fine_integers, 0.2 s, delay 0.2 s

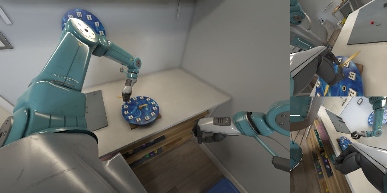R 420 40 143, 0 0 -100, -26 97 0, 0, tips 11 42 121, 22 48 125, 3 51 126. L 383 462 86, -1 0 -100, 84 55 0, 3, tips 18 -33 106, 18 -58 108, 6 -44 63. Base. Head 47 41. Camera 154 62 503, 52 55 -66, 73 -68 0
41992,3996,14255,-4064,31148,-78,0,1113,4246,12136,2199,4814,12497,343,5085,12562,38347,46242,8574,-14947,-27560,0,283,1822,-3339,10624,1825,-5801,10834,621,-4444,6288,0,0,0,8186,7148

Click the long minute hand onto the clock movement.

41967,3996,14276,-4063,31149,-61,0,1037,4247,12136,2175,4695,12491,302,5002,12554,41191,40478,8663,-23516,-20817,7,0,1874,-3746,10374,1969,-5236,10507,623,-4453,6291,-3,5,-3,8182,7149
